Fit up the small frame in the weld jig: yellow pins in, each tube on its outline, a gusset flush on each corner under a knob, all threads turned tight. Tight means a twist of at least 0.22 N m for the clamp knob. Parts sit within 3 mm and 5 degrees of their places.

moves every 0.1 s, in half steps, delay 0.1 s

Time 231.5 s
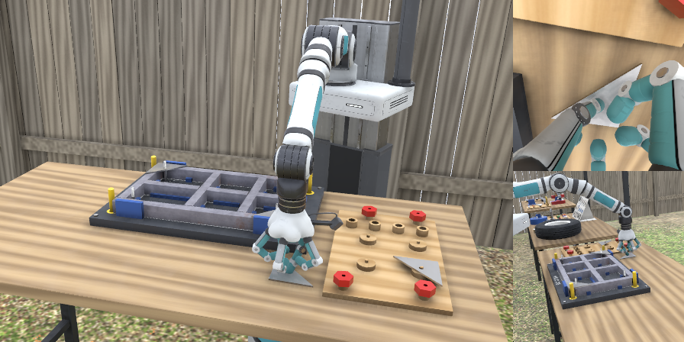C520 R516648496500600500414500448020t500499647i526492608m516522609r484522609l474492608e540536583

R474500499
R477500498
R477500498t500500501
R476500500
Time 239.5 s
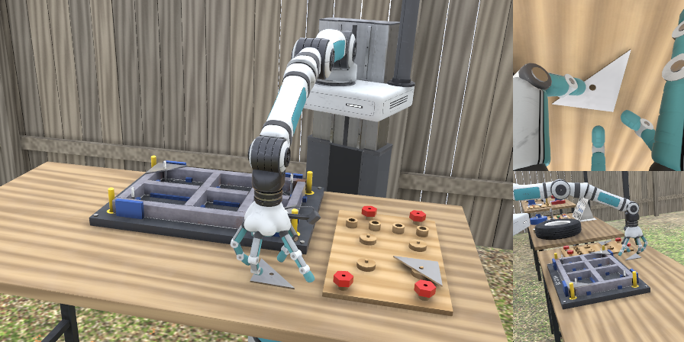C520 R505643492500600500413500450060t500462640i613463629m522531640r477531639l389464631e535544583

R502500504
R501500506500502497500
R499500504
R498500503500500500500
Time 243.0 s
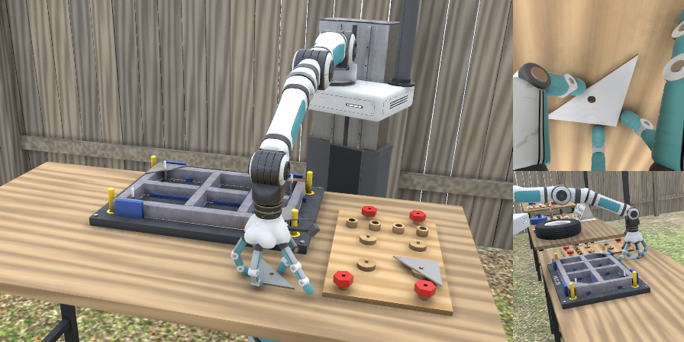C520 R505650492500600500413500451060t500462639i613463629m522531639r477531639l389464631e535551583

R499510504
hold
R499512504
Rr500500501
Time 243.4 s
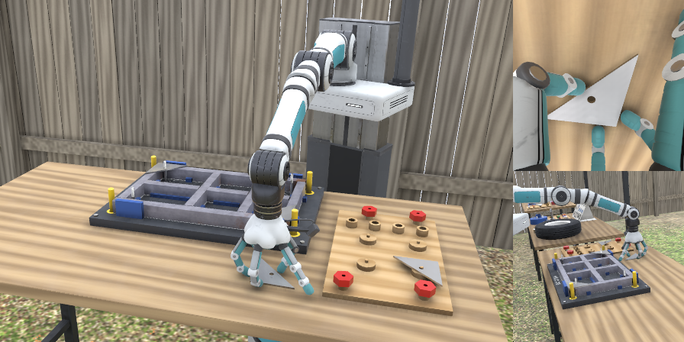C520 R505650492500600500413500451060t500462639i613463629m522530639r477530639l389464631e535552583

hold
Rt500500502m500501501
Rr501501501
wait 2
Rt500504497m498497496r502497496l498500498
Rt500506494m497496494r503496494
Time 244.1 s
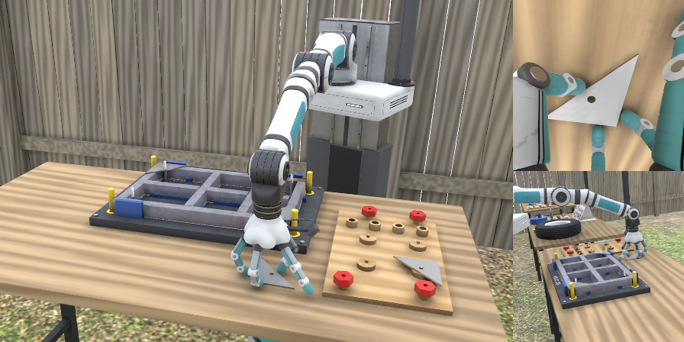C520 R505650492500600500413500451060t500462639i613463629m522530639r478530639l389464631e535553583

R499510504m497496494r503496494
Rm501501501r500501500l498499498
R500504503t500501503m499499501r501499501l498499498
Ri497501503m498497500r502498500l501500500
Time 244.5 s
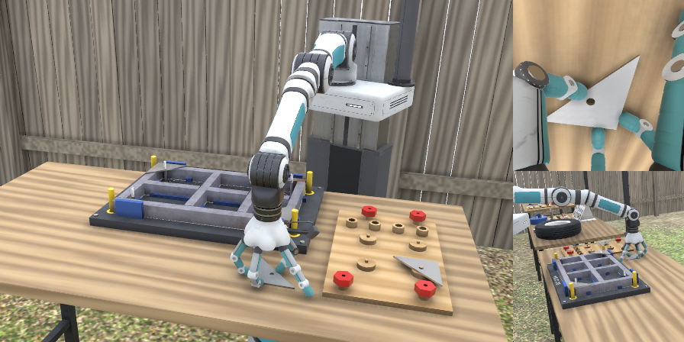C520 R505651492500600500413500451053t500466634i613463629m520528635r480528635l389464631e535553583

R501508506i495502504l503501502
Rt500503499i495502505m497496497r503496497l503501503
R499512504i496501504l501500501
R499510504i494502504
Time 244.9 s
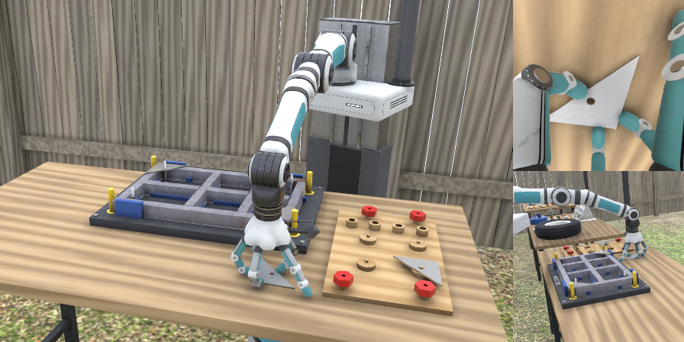C520 R505651492500600500413500451052t500466635i608465633m520527635r480527635l395466636e535554583

Ri497501502m497497498
hold
R501510506
hold
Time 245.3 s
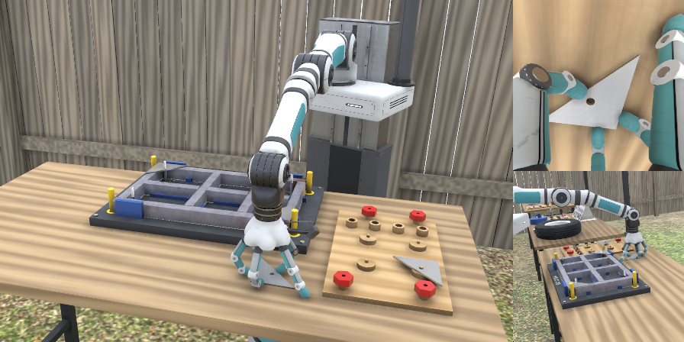C520 R505651492500600499413500451052t500465635i603466637m520527634r480527634l394465635e535553583

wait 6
R501506506
R501502506t500504499r503498499l501500501
R501498506
R501492506
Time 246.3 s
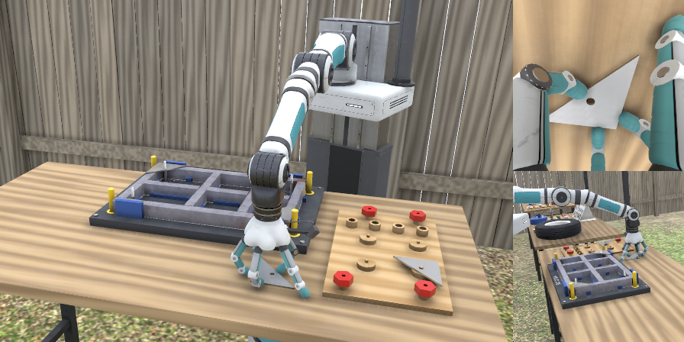C520 R505651492500600500413500451052t500466635i603467638m520527634r480527634l394466636e535552583

R499486504
R499482504
R499484504t500505498i503499498r503496498l501501501
Rt500506497i502499498m496496497r504496497l502501502
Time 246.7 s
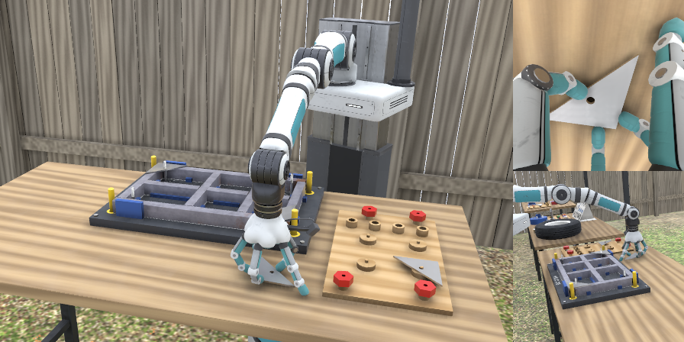C520 R505648492500600500413500451051t500466635i601467639m520527634r480527634l395466636e535549583

Ri501500499m496495497r504495497l503501502
Rt500507496i499500501l504501503
R501494506i495502503l503501502
R501486506i494502504l504501503
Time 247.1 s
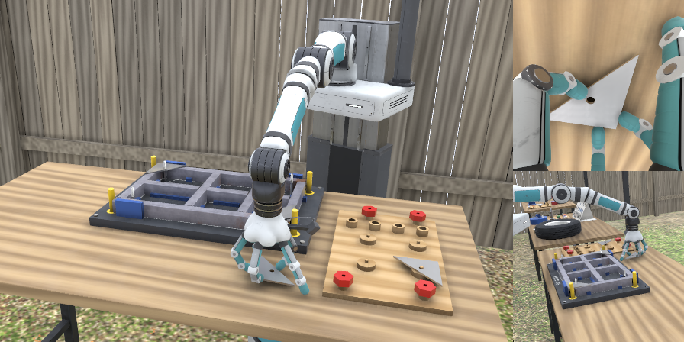C520 R505648492500600500413500451051t500466635i601467639m520527634r480527634l398467639e535548583

R500476503
R503464502i496501502
R509454504l500500499
R527456507
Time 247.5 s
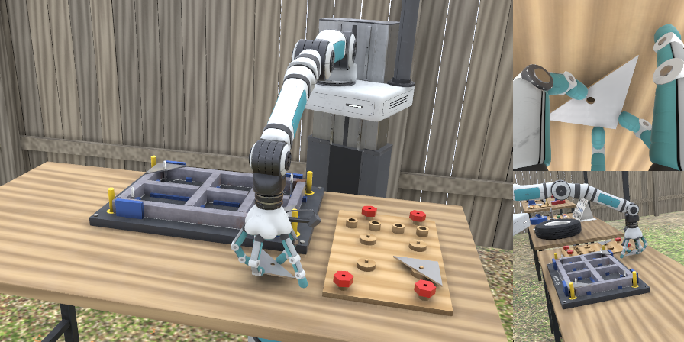C520 R506642492500600500413499451051t500466635i595469643m520527634r480527634l401468641e536541583

R545462510501500498500i497501502m495496497l499500499
R557470509
R562478510
R562486510501500498500
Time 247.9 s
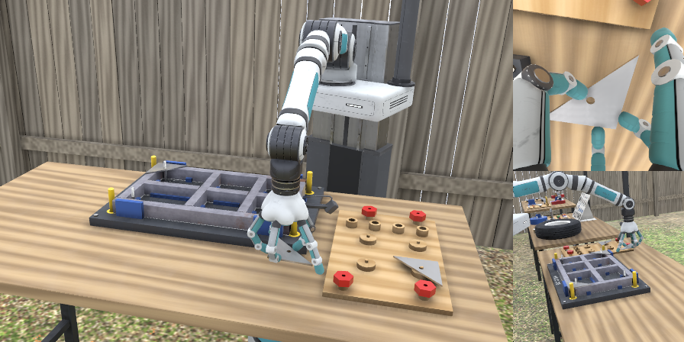C520 R517636494500600500413500451051t500466635i592470644m520527634r480527634l405469643e541530584

R562488510i500500499
R562490510501500498500
R563492508
R563494508501500498500i498501501
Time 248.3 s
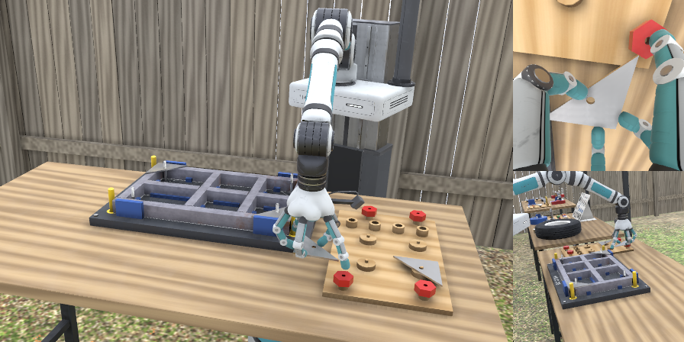C520 R531634495501600501413501451051t500466635i592470644m520527634r480527634l405469643e547524584

R562496510502500497500
R563498511
R562500510
R563502508500500497500
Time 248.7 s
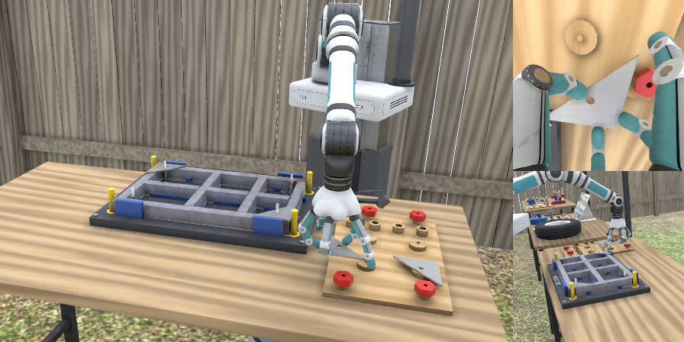C520 R545634496502600502413503451051t500466635i589471645m520527634r480527634l405469643e554521584

R560504508
R553508508
R544512507
R524518507
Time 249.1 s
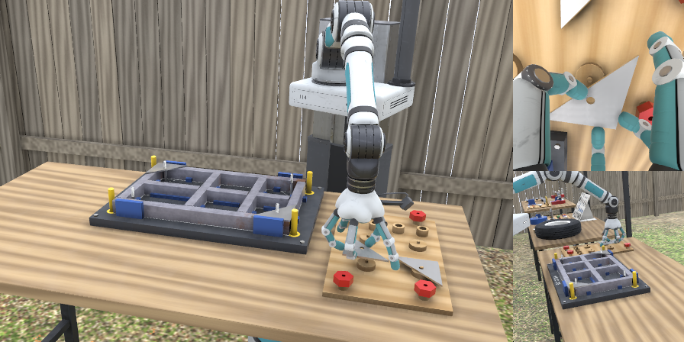C520 R557637497503600502413503451051t500466635i589471645m520527634r480527634l405469643e559520583

R507518505
R498510503
R499500502t500508495m496496498r504496498
hold
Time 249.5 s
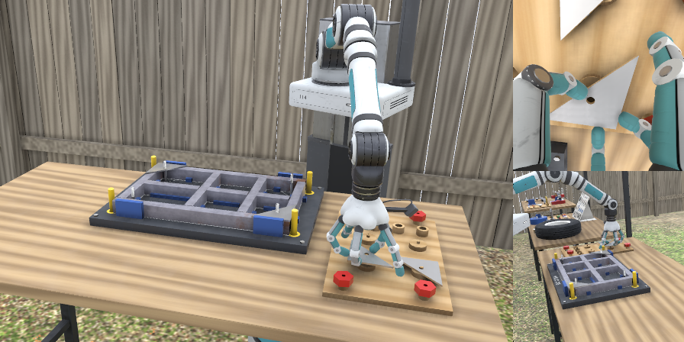C520 R558640497503600502413504451051t500466635i589471645m520527634r480527634l405469643e560522583

hold
hold
R498498503500498500500
R497498505
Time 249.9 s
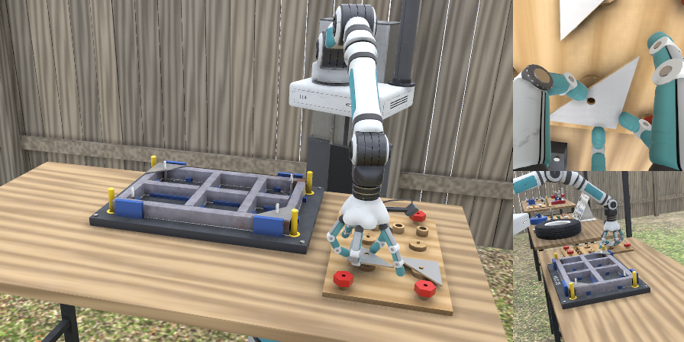C520 R558640497503600502413504450052t500467635i589471645m520528635r480528635l405469643e560522583

R497500505
R499502504
R500504503
R500506503
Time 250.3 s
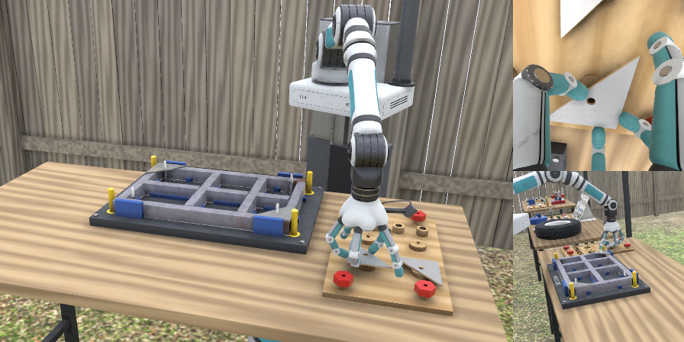C520 R558641498503600502413504450052t500467635i589471645m520528635r480528635l405469643e559523582

R500506503
R500506503
R499504502
R500496503
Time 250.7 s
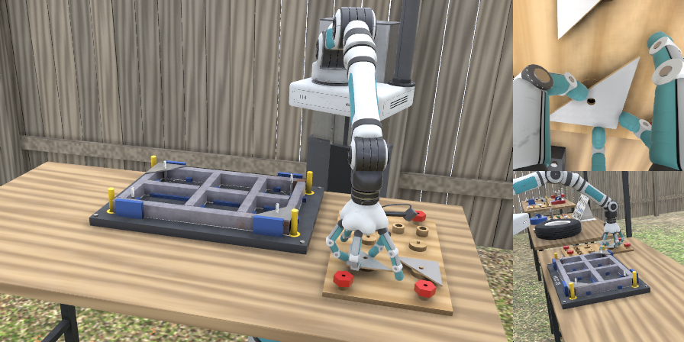C520 R558643498503600502413504450052t500467634i589471645m520528635r480528635l405469643e559524582

hold
hold
R498496503
hold
hold
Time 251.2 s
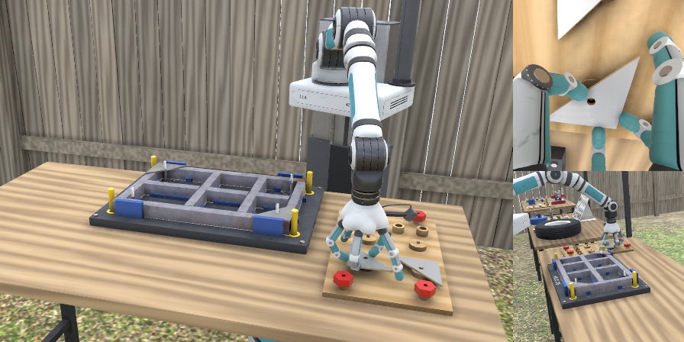C520 R558643498503600502413504450052t500467634i589471645m520528635r480528635l405469643e559524582

hold
R500494503
R500492503
R503492502
R505494503
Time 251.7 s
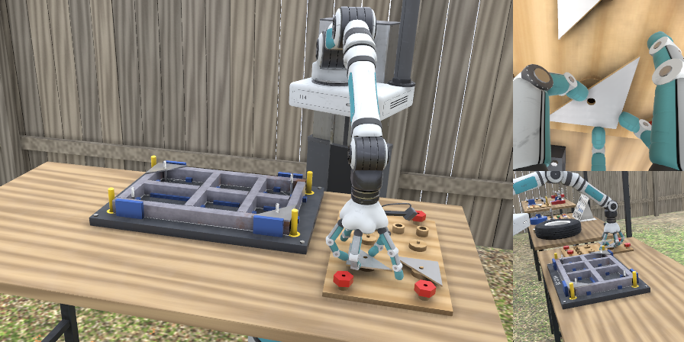C520 R558642498503600502413504450052t500467634i589471645m520528635r480528635l405469643e560524582

R505498503
R500500503
R500502503
R499504504t500506497m495495497r505494497
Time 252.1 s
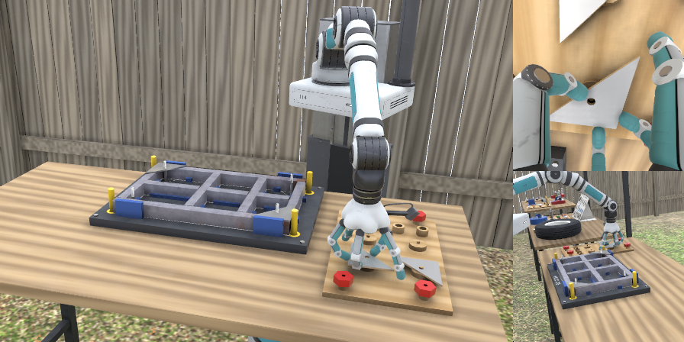C520 R559642498503600502413504450052t500467634i589471645m520528635r480528635l405469643e560524582

R499504504
R499502502
R499502502
hold
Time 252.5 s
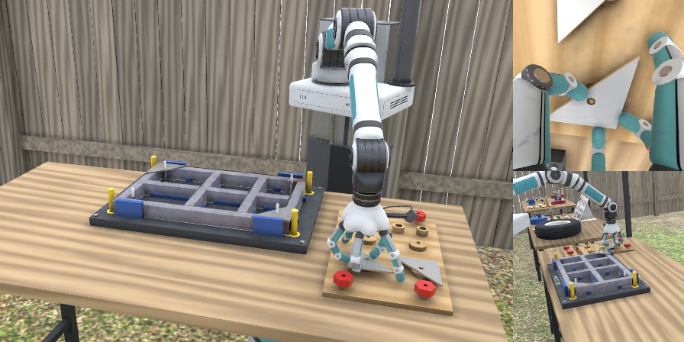C520 R559644498503600502413504450052t500467634i589471645m520528635r480528635l405469643e560525582

R500498503
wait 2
Rr505495497
R498498503t500503499m498498499r502497499l498499499
Rt500499500m500500501r500500501l499500500
Rt500499501m500501501
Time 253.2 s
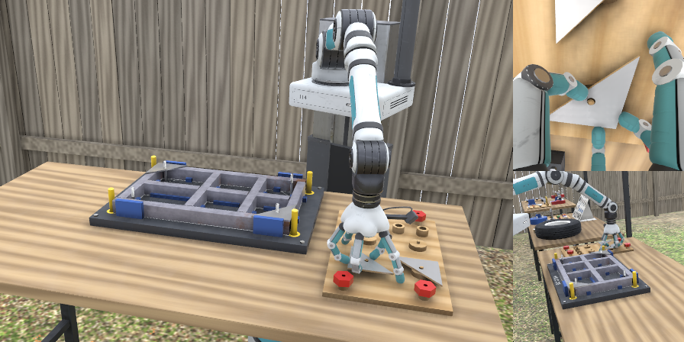C520 R559644498503600502413504450052t500467635i589471645m520528635r480528635l404469643e560525582

R500498503502500501500t500499502m501501502r499501502
Rt500498502m501502502r499502502
Rt500498502i503499499m502502503r498502503l497499498
Rt500496505i507498497m503504505r497505506l494498496
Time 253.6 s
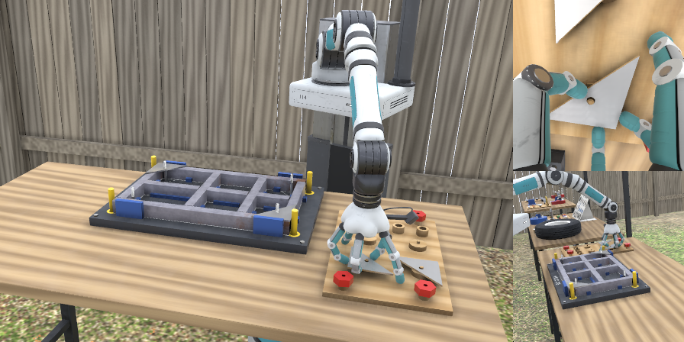C520 R559644497503600503413504450056t500465637i590471645m521530637r478529638l406470644e560526582

Ri513496492r498504505l488496491
Rt500497504i513496492m501501503r499502503l491497493
Rt500496502i512496492l488496490
Rt500495502i510496492r500499500l489496491
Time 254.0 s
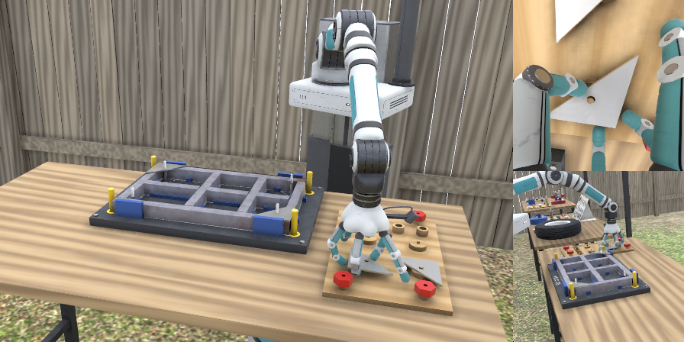C520 R559644497503600503413504450061t500465640i605466636m523533642r476533642l399467639e560526582

Rt500494502l491497493
Rt500493502
Rt500498501i504499496l496499496
Rl496499496
Rt500501500i504499496
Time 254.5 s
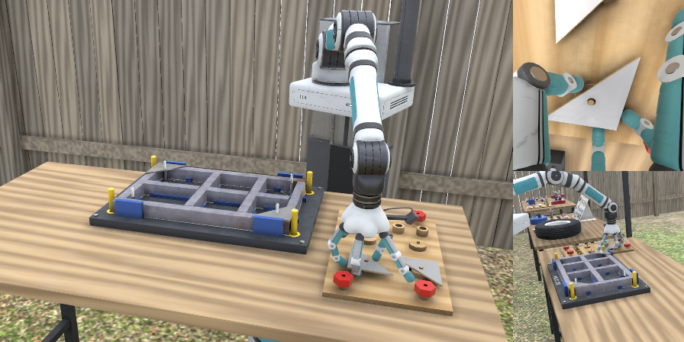C520 R559645498503600503413504450065t500459642i609464632m523532642r476533642l391465633e560526582

Rt500501500i503499498
R500488503499502502500
R499474502499506502500t500501500i503499497
R499470502499526502500
R498478499498554503500
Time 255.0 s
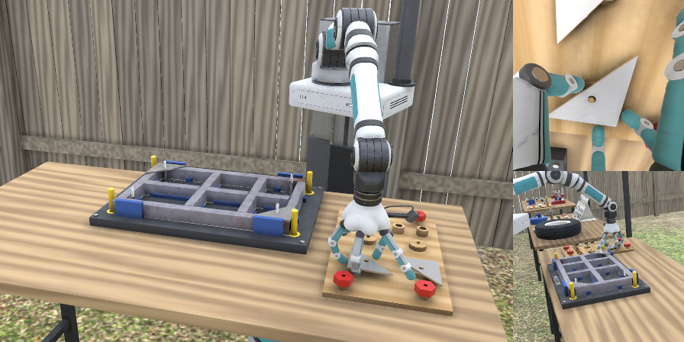C520 R559641497502600502411503454064t500460642i612463630m523532642r476533642l391465633e560523582

R498486499498564503500
R500486497498558503500
R498490499499540504500
hold
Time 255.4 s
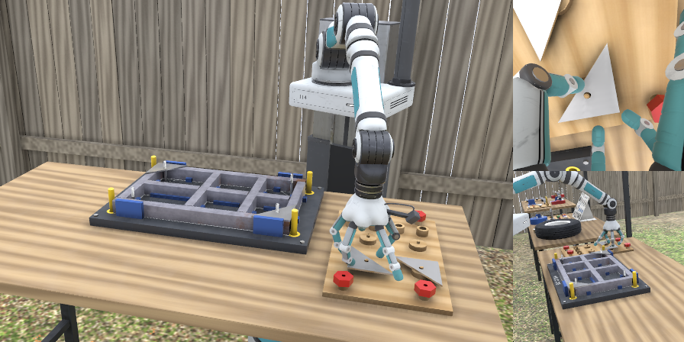C520 R558638496500600500400500496064t500460642i613463629m523532642r476533642l391465633e561521583

R500498503500504500500
hold
Rt500497501m500499501r500500501l494498494
Rt500487505i496501503m503504504r497504504l501500501
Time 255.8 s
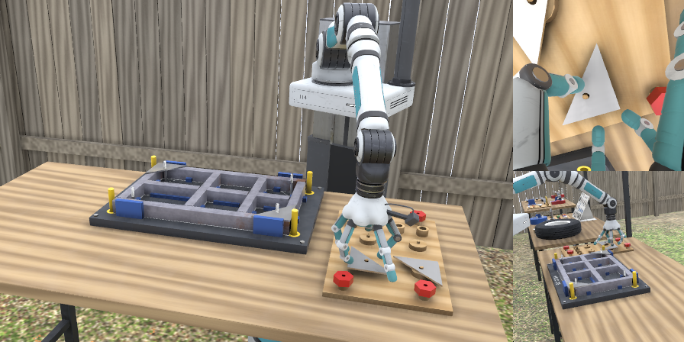C520 R558638496499600501400499501064t500460642i613463629m523532642r476533642l391465633e561521583

Ri485505512l509503507
Ri484505512m504505503r497504503l514504511
Ri484505511l514504510
Ri489504506l512504507
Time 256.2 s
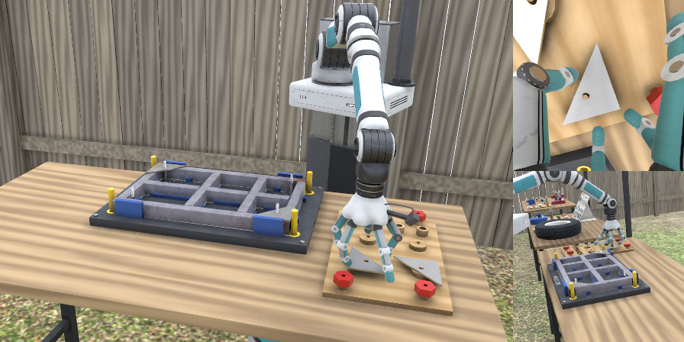C520 R558638496499600501400499500080t500447647i600467639m527537646r473537646l399467639e561521583

Ri492503504l507502504
Ri494502502l505502502
Ri494502502l505502502
Ri494502502l506502502
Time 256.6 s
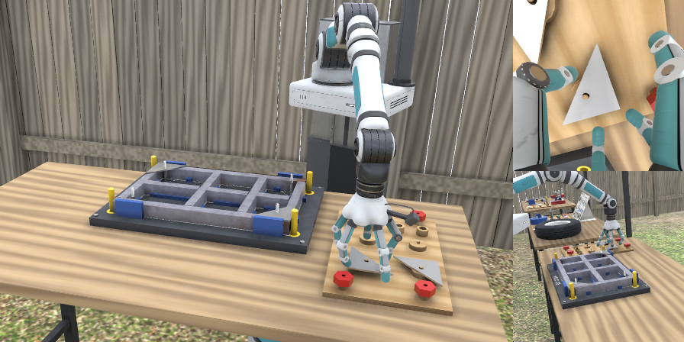C520 R558638496499600501400499500081t500447647i588471645m527538646r473537647l411471646e561521583

Ri494502501l506502502
Ri494502501l506502502
Ri494502501l506502501
Ri497501500l500500499
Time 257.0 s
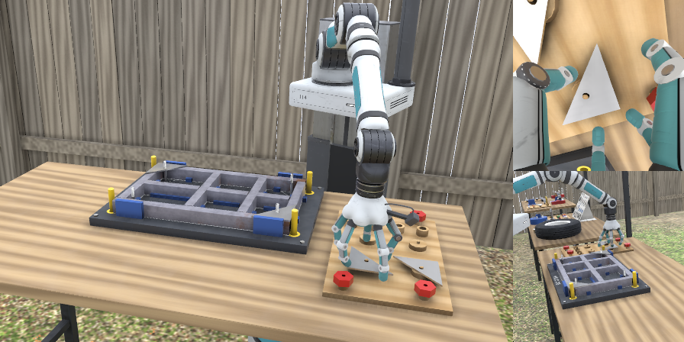C520 R558638496499600501400499500081t500447647i580474647m527538646r473537647l419474648e561521583

Ri494502500l505501500
Ri494502500l507502501
Ri493502500l509503501
Ri495502500l508503501
Rl507502500
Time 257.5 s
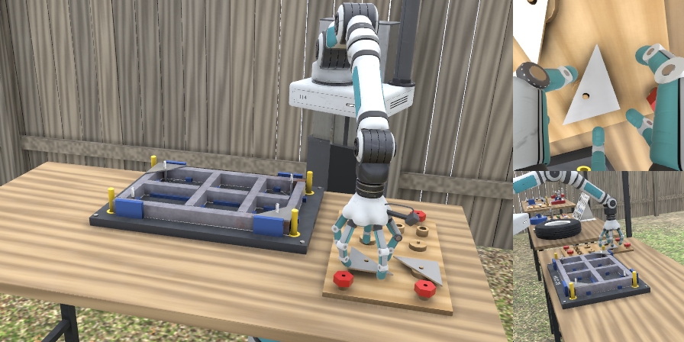C520 R558638496499600501400499500081t500447647i572477647m527538646r473537647l427476648e561521583

Rl507502500
Ri499500500l507502500
Rl507502499
Rl506502499
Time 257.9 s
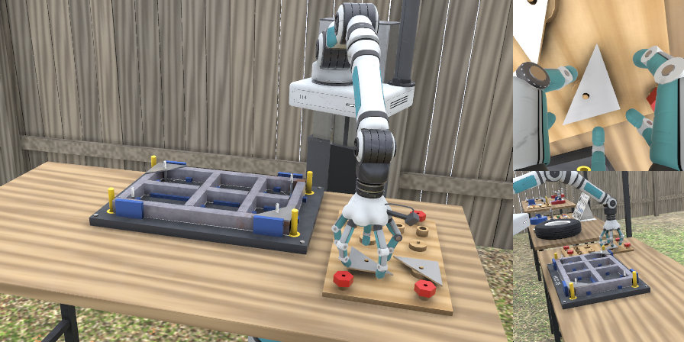C520 R558638496499600501400499500081t500447647i571477647m527538646r473537647l434479648e561521583

Rl506502499
Rl504501499
hold
hold
R500504503
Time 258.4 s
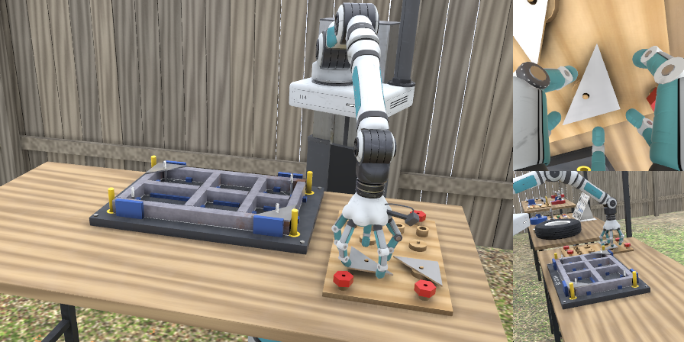C520 R558638496499600501400499500081t500447647i570477647m527538646r473537647l442481647e561521583

R498514503498500499500
R498520503
R498522503498500499500
R500516503
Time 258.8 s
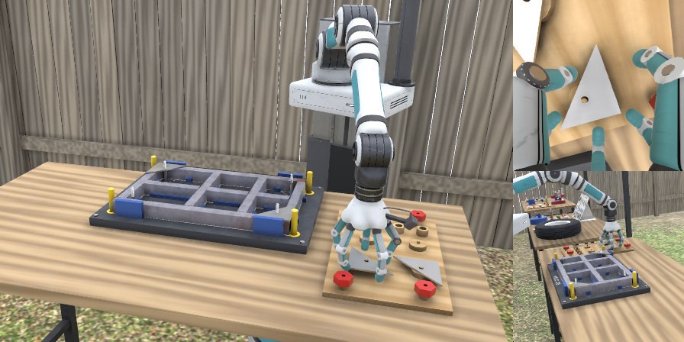C520 R558642496500600500400500500081t500447647i570477647m527538646r473537647l442481647e561524582

hold
hold
hold
hold
Rt500508500m494492500r506492500l508503500
